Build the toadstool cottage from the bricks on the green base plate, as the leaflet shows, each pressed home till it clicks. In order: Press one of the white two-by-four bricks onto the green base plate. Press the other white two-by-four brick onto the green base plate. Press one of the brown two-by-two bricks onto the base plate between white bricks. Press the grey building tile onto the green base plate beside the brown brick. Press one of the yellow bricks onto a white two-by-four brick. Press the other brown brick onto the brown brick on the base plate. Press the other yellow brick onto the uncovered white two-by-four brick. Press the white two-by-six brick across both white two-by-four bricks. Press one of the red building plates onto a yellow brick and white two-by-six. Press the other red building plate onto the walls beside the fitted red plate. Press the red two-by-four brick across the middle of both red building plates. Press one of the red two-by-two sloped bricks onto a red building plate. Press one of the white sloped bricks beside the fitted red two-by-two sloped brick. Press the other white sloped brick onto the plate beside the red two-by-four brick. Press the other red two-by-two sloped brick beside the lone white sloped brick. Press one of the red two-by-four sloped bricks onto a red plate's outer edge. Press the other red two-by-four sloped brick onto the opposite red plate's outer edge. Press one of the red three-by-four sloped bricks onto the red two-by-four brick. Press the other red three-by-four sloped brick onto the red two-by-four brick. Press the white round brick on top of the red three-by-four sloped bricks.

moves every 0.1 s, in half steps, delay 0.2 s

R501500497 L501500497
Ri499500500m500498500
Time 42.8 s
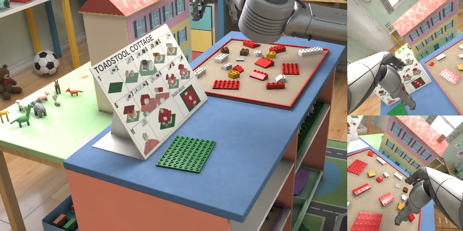C528 R585628674500600500412500547104t509490633i525612635m507613635r489613631e681619691 L522597590500600500588500453104t509510633i525388635m506387635r489387631e541569493

Ri497500500m499479498r500489501
Ri494500500m498453484r499455493
Ri493500499m500442458r499437468
Rm501460454r500448443
Rm502484468r500477450
Rr501495478
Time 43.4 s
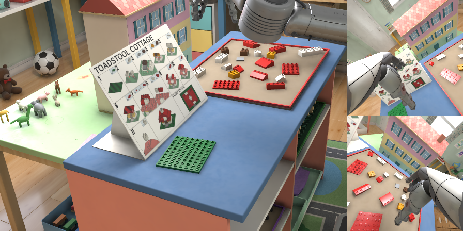C528 R585628674500600500412500547081t509490633i519612635m505563616r488566621e681619691 L522597590500600500588500453104t509510633i525388635m506387635r489387631e541569493

Rm500499493r501500493
Rr501501497
Rm500500497
hold
R498502501 L501502496
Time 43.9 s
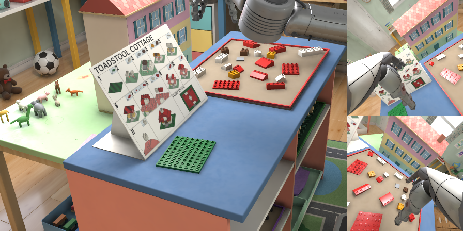C528 R585628674500600500412500547074t509490633i517612634m506547581r489543572e681619691 L522597590500600500588500453104t509510633i525388635m506387635r489387631e541569493

R481500506 L497502480503500495500
R461500515t501504501i500492502 L494502458507500489500
R436498524500502500500t501507501i499489502 L488502432511502482500
R415500531t502510501i500487501 L481500413515502476500
R393500540503502501500t502510500i500489500 L479502400518502466500
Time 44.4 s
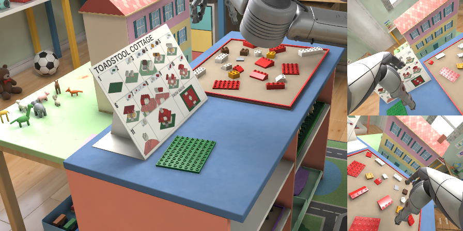C528 R580628676500600499412501547069t509492634i517608635m507547580r489544571e677619691 L522597584505600503588497453104t509510633i525388635m507387635r489387631e541570489

R379506547503504501500t502509500i500490500 L476506392519504462500
R373520549t502509500i500490500 L476514392520504459500
R381540547503504503500t502509500i500490500 L479526400519504458500
R400572542503504503500t502510500i500491500 L481546412517502456500
R422596533501506504500t502509500i500496500 L483568424515502457500
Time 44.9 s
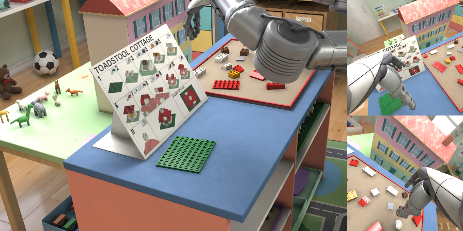C528 R550630688502600499413502549044t512508634i516589636m507547580r489544571e655617685 L517599559535592518583479448104t509510633i525388635m507387635r489387631e545580463

R452606520t500499500i500498500 L486588441515504457500
R474598511503502503500t500507499i501489498m500500498r500500499 L490600457514504459500
R491580505503502503500t500498500i500498500m500500499r500499500 L495600472511502463500
R499560503t500502500m500500501r500500501 L497590484509502470500
R503540501t500501500i499502500m500500501r500500501 L500572494505502477500
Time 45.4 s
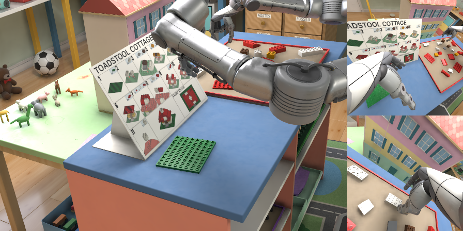C528 R535653694501600499415501552029t513518634i517577635m507547579r489544571e642624676 L514618543566569528569457442104t509510633i525388635m506387635r489387631e550596450

R503524501t501503500i500502500e502506499 L501554497504502486500
R502512499 L502534499502500493500
R503506501i500502500 L502522499
L503510501
L503506501
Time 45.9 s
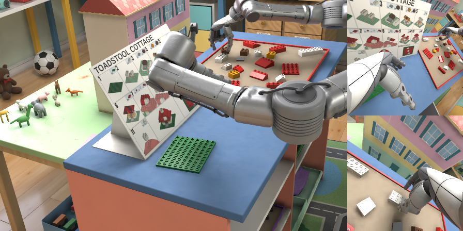C528 R535661694500600500415500553029t513519634i517581635m507547580r489543572e643628675 L514632542577557530561450439104t509510633i525388635m506387635r489387631e551608451

R502500499
hold
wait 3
R504502499 L504500499
hold
hold
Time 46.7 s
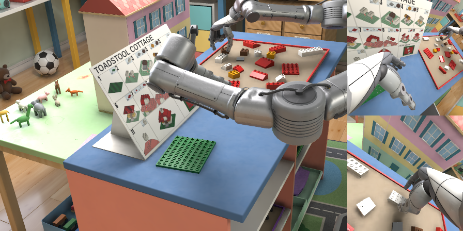C528 R535661694500600500415500553029t513519634i517582635m507547580r489543572e643629675 L514633542576557530561450439104t509510633i525388635m506387635r489387631e551609451

R503500501
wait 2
R502514499
R503538501
R503548501
R503540501
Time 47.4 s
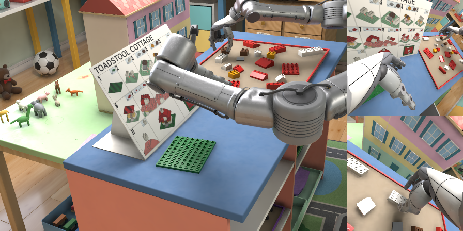C528 R535662694500600500415500553029t513519634i517582635m507547580r489543572e644629675 L514633542576557530561450439104t509510633i525388635m506387635r489387631e551609451

R502526499
R502520499
R502514499
R502510499
R502508499
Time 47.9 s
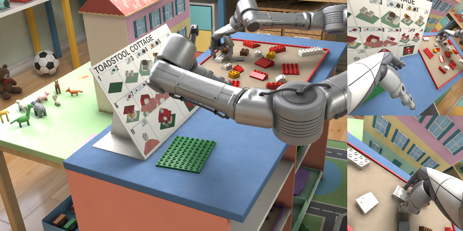C528 R535671694500600500415500553029t513519634i517582635m507547580r489543572e645633673 L514633542576557530561450439104t509510633i525388635m506387635r489387631e551609451

hold
hold
R502496499t500501500
R502486499t500502500i499499500
R502484499t501505500i500496500
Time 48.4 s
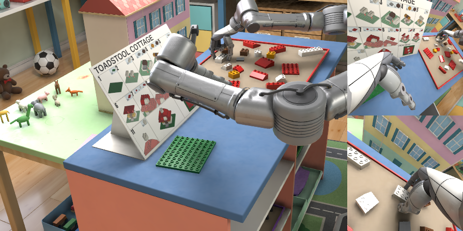C528 R535671694500600500415500553029t513519634i516582635m507547580r489543572e644634673 L514633542576557530561450439104t509510633i525388635m506387635r489387631e551609451

Ri500496500
Rt500504500i500496500
R503502501t501503500i500496500
R503504501t501503500i500496500
R502504499t501504500i500496500
